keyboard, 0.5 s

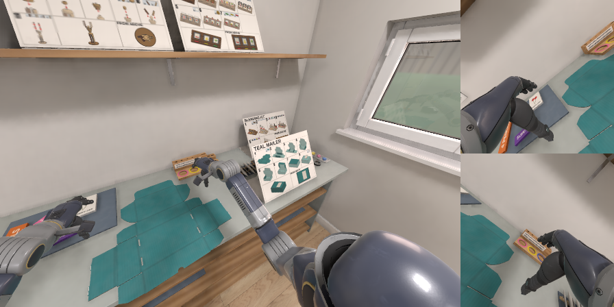R -143 472 570, -28 90 34, -57 -44 70, 96, tips 15 -12 123, 21 106 124, 4 106 125, -13 107 122, -28 104 102. L -500 473 338, -18 90 40, 36 44 -83, 96, tips 15 12 123, 21 -106 124, 4 -106 125, -13 -107 122, -28 -104 102. Base. Head -30 31. Camera 637, 0 53 85, 100 0 0

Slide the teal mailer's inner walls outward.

R> a1 r1 s2 L> a1 s2 B 3 -13 -0.1
